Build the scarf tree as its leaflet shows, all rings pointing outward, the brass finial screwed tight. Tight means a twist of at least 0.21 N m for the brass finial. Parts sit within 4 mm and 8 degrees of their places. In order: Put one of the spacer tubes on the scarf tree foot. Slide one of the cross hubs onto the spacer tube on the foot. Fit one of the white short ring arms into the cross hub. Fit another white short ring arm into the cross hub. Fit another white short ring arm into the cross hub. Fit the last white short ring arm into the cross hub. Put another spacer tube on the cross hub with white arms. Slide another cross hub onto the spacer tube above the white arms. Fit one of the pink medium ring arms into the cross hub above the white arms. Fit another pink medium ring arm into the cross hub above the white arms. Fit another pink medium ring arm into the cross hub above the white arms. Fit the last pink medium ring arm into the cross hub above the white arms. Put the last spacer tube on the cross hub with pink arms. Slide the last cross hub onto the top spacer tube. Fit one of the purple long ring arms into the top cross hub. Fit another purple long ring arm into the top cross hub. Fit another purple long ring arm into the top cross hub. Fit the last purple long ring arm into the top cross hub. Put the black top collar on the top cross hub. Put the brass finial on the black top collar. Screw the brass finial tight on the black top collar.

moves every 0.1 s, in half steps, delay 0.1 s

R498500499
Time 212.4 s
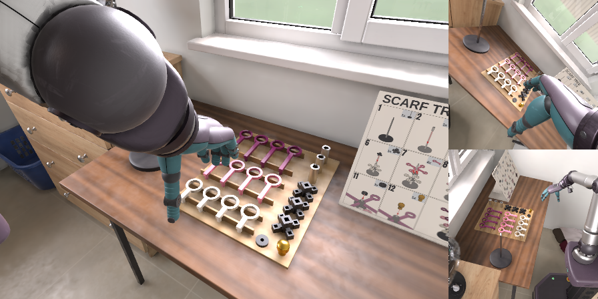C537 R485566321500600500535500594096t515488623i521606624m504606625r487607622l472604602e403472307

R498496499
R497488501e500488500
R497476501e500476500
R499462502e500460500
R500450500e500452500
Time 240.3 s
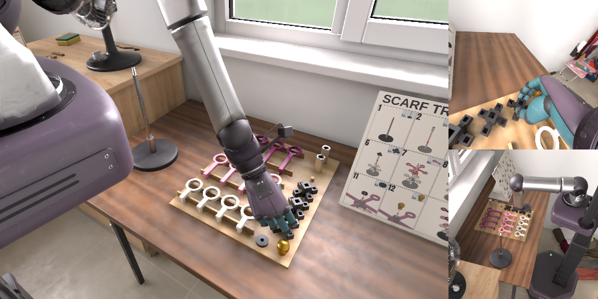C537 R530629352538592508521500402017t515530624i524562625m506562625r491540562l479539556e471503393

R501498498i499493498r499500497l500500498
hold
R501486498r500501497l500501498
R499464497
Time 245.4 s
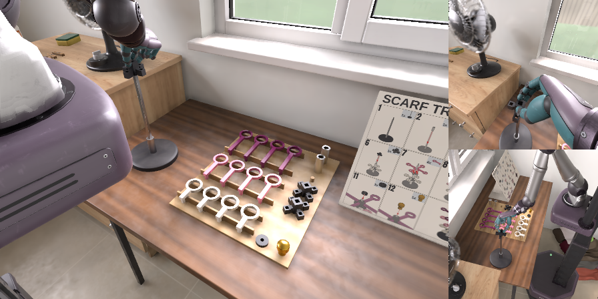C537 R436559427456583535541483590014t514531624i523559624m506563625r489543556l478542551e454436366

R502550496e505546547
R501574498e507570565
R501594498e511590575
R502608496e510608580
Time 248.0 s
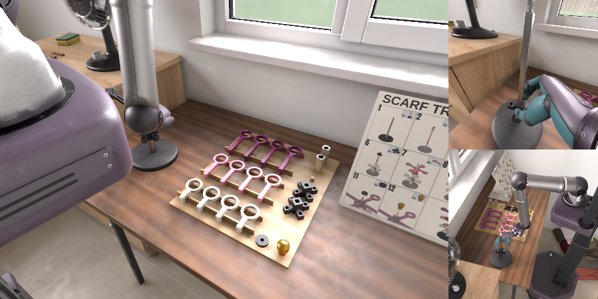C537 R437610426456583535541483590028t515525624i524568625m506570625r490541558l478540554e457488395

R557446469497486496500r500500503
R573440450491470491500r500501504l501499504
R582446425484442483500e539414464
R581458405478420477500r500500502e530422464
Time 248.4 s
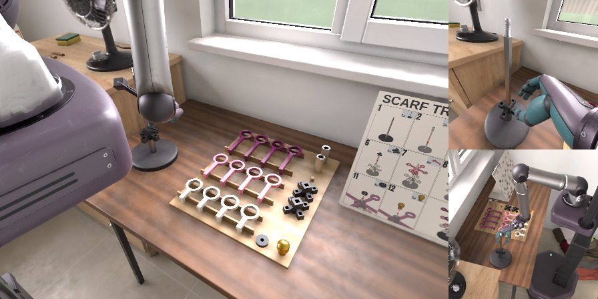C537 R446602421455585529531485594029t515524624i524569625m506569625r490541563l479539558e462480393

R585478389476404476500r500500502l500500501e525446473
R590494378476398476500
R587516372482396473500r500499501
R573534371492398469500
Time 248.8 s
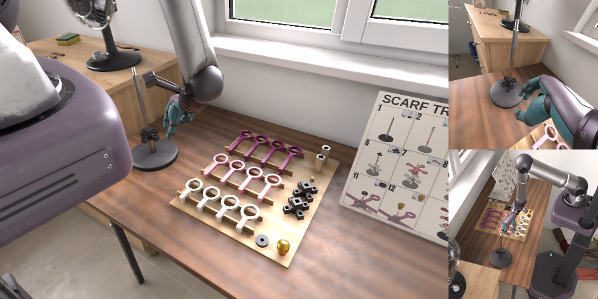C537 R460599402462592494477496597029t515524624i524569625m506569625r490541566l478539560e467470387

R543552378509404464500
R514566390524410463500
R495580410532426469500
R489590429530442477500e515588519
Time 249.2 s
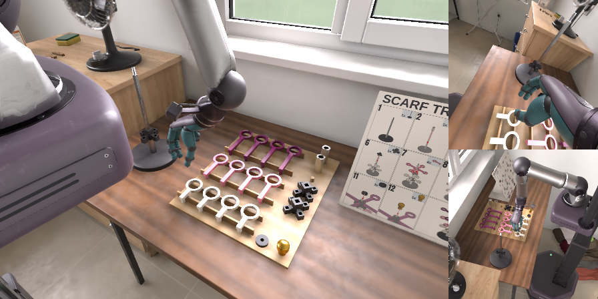C537 R468608382488598486429502571029t515524624i524569625m506569625r490540566l478539560e469475389

R492586455521464486500
R495572475513480493500
R498546490
hold
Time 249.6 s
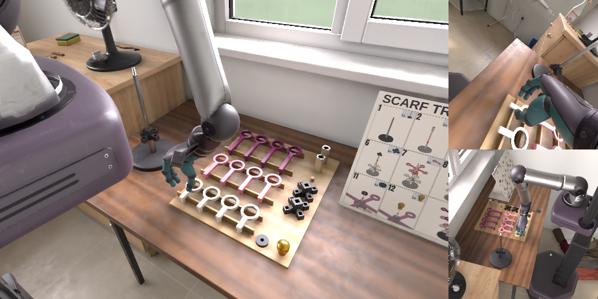C537 R467622375498600496416501554029t515524624i524569625m506569625r490540566l478539560e472489392

hold
hold
hold
R501500498
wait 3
R502510501
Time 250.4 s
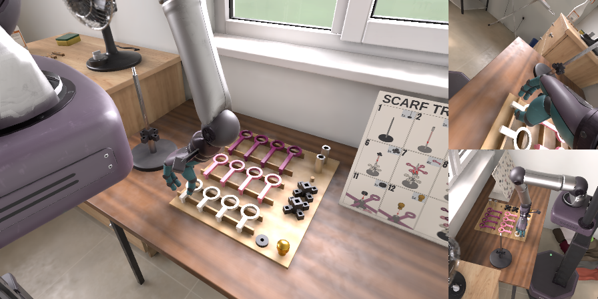C537 R467624375499600497416501554029t515524624i524569625m506569625r490540566l478539560e472492392

R504522502
R504530502
R503528499
hold
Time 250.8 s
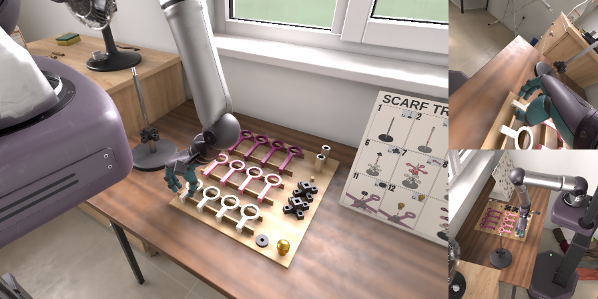C537 R468627375499600496416501554029t515524624i524569625m506569625r490540566l478539560e473494392

R501508498
R501502498501500498500
Rt500503500i499500500m500499500
Rt500507499i499498500m500497500r500501498l501500498
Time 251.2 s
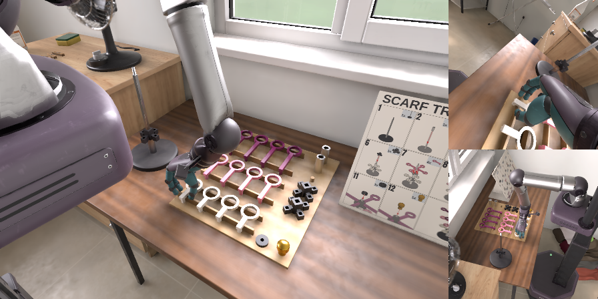C537 R468629376498600497416501554029t515524624i524569625m506569625r490540566l478539560e474496392

Rr500500497
R501500498t501511498i500495500m500495499l501501497
Rt501511497i500494499m500494498r500500497
Rt501510498i500494499r500500497l501500497
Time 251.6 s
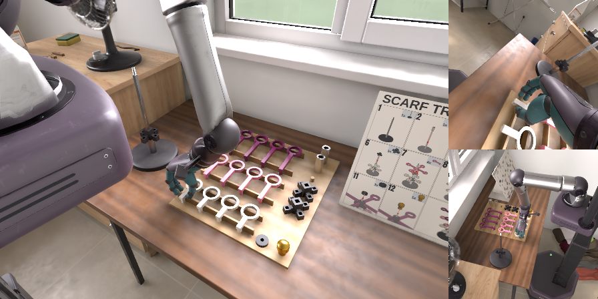C537 R468629376499600497416501554020t515531623i523567625m506566624r490540563l479539558e474496392

Rt500507498i499495499m500495499r500500497l500500498
Rr500500497l500500498
Rt500505499i499496499m500496500r500501497l500500498
Rt501506498i500496499m500496499l500501498
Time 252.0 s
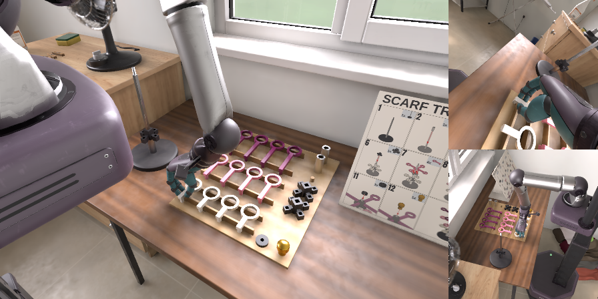C537 R468629376499600497416501554009t516538622i523562624m506561624r490540560l479540555e474496392

Ri500495499m500496499r500501498l500501498
R499498497t501507498m500495499l500501498
Rr500501498
R501486498t500508498l500501499
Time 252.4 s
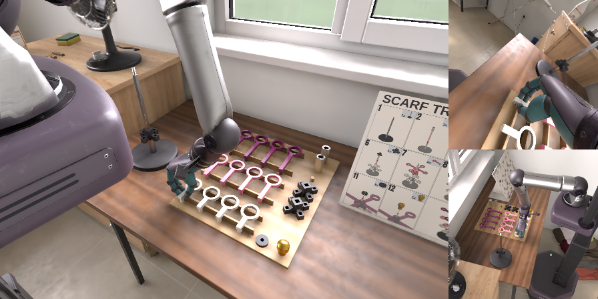C537 R468629376499600497416501554008t516538622i523561625m506560624r490541557l478541552e474496392

R500466500r499501499
R500448522498498504500t500509497i499495499r499502499
R497440557494498508500
R497444602489496512500t501509497m500494498e451450508
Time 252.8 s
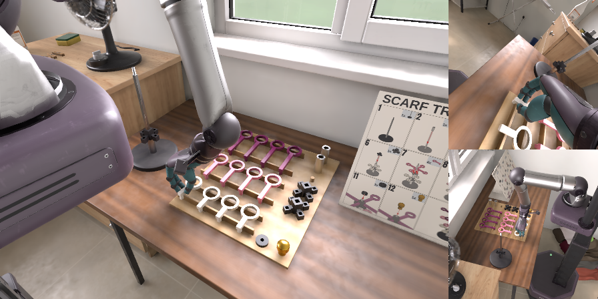C537 R468625376499600497416501554008t516538623i523561625m506560625r490542556l478542551e473492392

R498452639485496517500e444470512
R490460650485496517500
R476462645485496515500
R452458633494496508500
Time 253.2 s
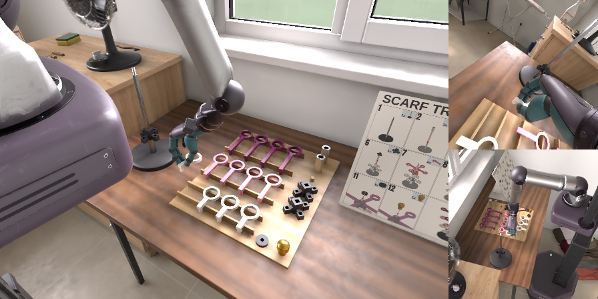C537 R467616397491599489415498552008t516538623i523561625m507560625r490543556l478542551e464485393

R426452626504494497500
R407448623512492490500
R398446623516492486500
R401458609516492486500
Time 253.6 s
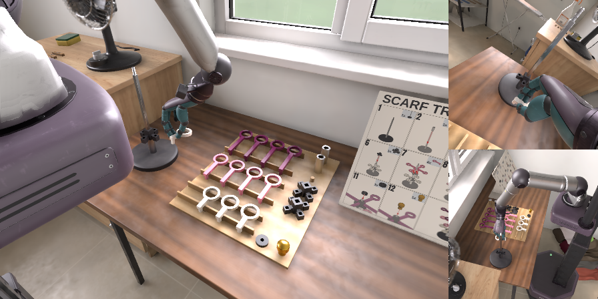C537 R457609419490599488413497549008t516538623i523561625m507560625r490543556l478542551e453481395

R408476585514492487500
R427502550510494489500
R451522515
R476528494
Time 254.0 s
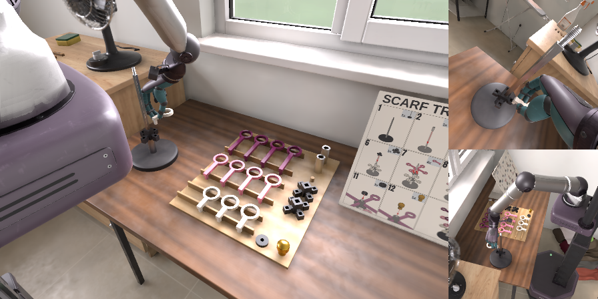C537 R441604436498600495410501545008t516538623i523561625m507560625r490543556l478542551e440477394

R490518488
R497506492502500501500
hold
hold
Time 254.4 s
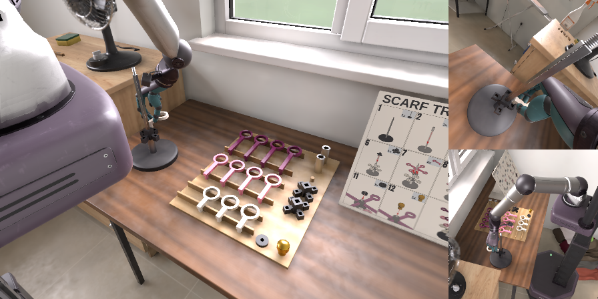C537 R438608435499600496410501544008t516538623i523561625m507560625r490543556l478542551e439479395

hold
Rt500510497i500495499m499494497
hold
hold
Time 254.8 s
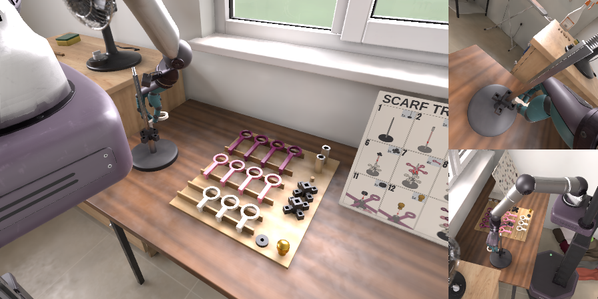C537 R438608435499600496410501544008t516538623i523561625m506560625r490543556l478542551e439479395

hold
R505502498504496500500
R510506498508490502500
R512512499510490503500
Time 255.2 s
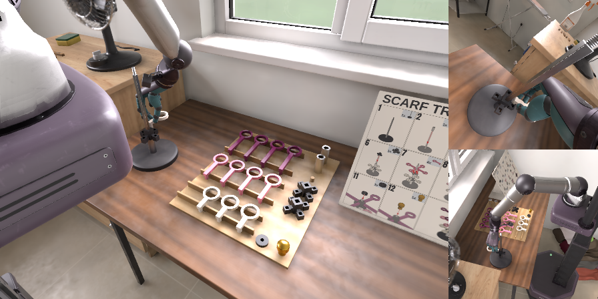C537 R439608435499600497410500543007t516538623i524561625m506559625r490543556l478542551e439479395

R510514498508492502500
R505516498
R501518498502496501500
R498518499500496500500
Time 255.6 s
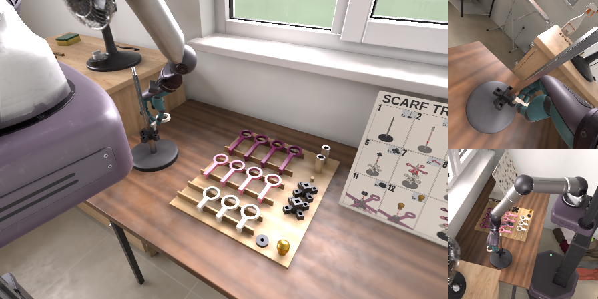C537 R440611435498600501408498539007t516538623i524561625m506559625r490543556l478542551e442482395

R498518499500494500500
hold
hold
hold
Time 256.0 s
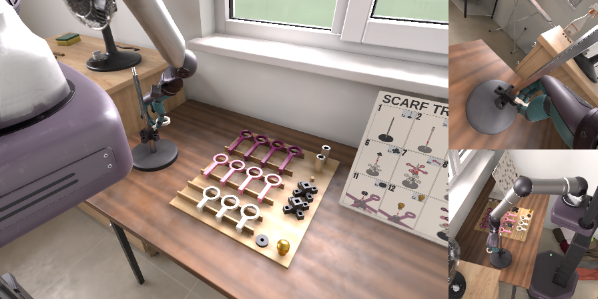C537 R440614436498600501407498537007t516538623i524561625m506559625r490543556l478542551e442485396

Rt500508497i499496499m500495498
R501498498t500503499i500499499m500498499
Rt500499500i500501500m500501500
R501496498t500497500i500503500m500503500
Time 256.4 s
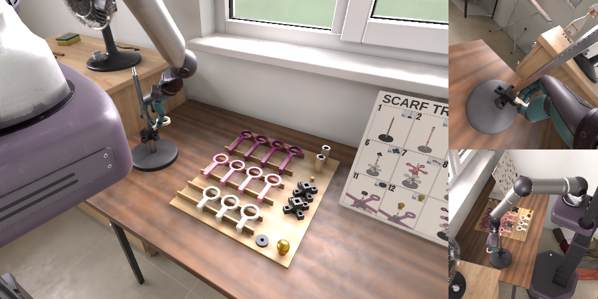C537 R440613436498600501407498536008t516537623i524561625m506560625r490543556l478542551e442485396

Rt500496500i500504500m500504500
R499492497
R500476500t500496500r500498502l500499502
R506460501t499496501m500501500r500499504l501498503
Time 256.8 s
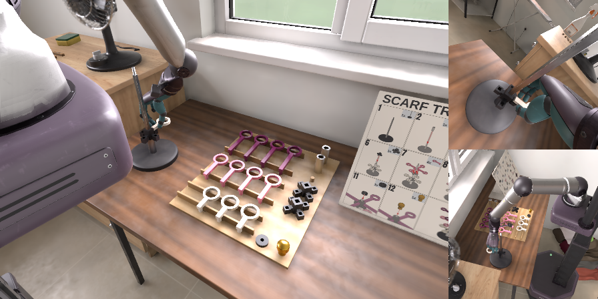C537 R440613436498600501407498537016t516533623i524565625m506564625r490543556l478542551e442485396

R530456491496504503500m500501500r500498507l501498506
R553466471493508505500t499497501l501499503
R578494437489512508500r500499503
R591516407488516510500r500500502l500500502
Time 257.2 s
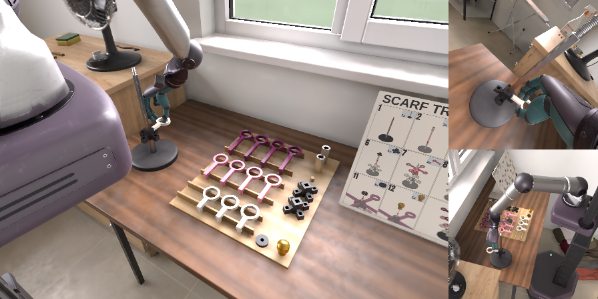C537 R445607434496600499408497539021t515529624i524566625m506565625r490541562l479540556e443480395

R595526382486516509500r500500502
R593520373487516507500
R586508364488514505500r500500502l500500502
R582500360492512503500
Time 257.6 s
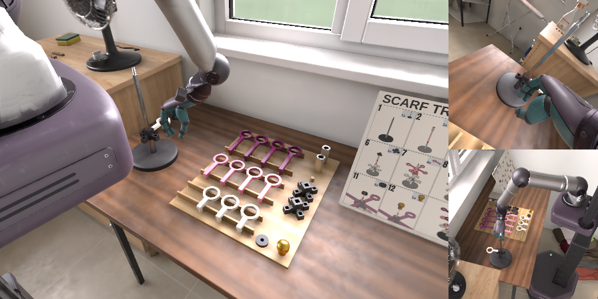C537 R461610415491599492412496548021t515529624i524566625m506565625r490541564l478539558e455481394

R575498354494510499500l501500501e562498485
R569500353497508496500r500499501e563504483
R557508347504506493500e566508480
R544518349508504488500e569518480
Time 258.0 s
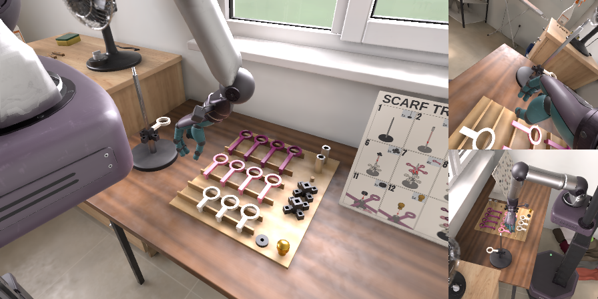C537 R473610390491599490415497553021t515529624i524566625m506565625r490540566l479539559e467481392

R532538368511502488500
R522556397509500487500
R512564434
R505556464503500495500
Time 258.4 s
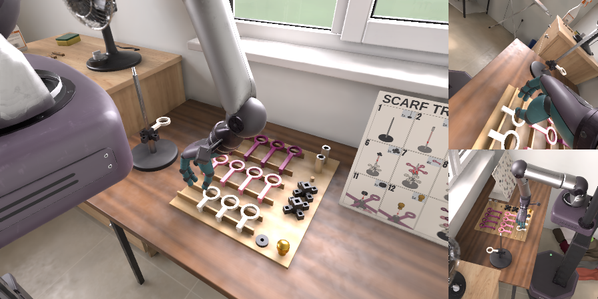C537 R479617370498600496416500554021t515529624i524566625m506565625r490540566l479539559e479486388

R501536485
R500516496
hold
hold
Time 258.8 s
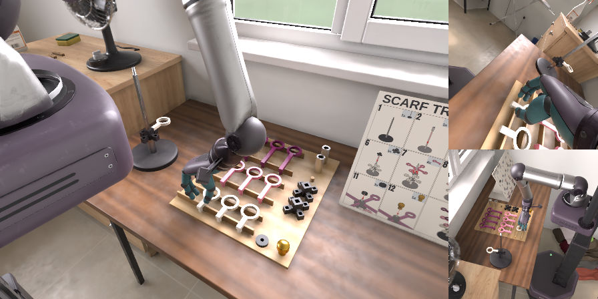C537 R480623367499600497416501554021t515529624i524566625m506565625r490540566l479539559e482493387

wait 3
R503512499
R504524502
R504532502
R502528501
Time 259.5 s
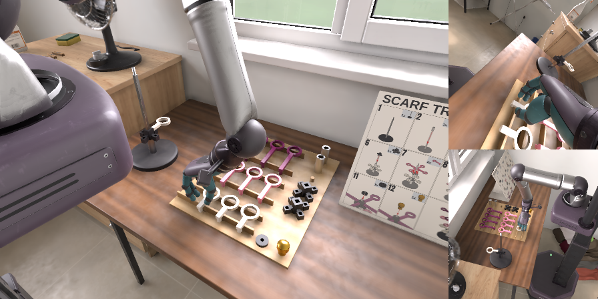C537 R480626367499600497416501554021t515529624i524566625m506565625r490540566l479539559e483495387

R501518498
hold
hold
R499500497
hold
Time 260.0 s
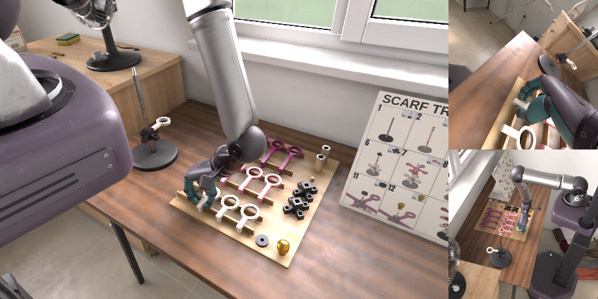C537 R480629368499600497416501554021t515529624i524566625m506565625r490540566l479539559e484498387

Rt500499500
Rt500504500i500496500m500496500
hold
Ri500495500
Rt500505500i500495500m500496500
Rt500505500i500495500m500496500
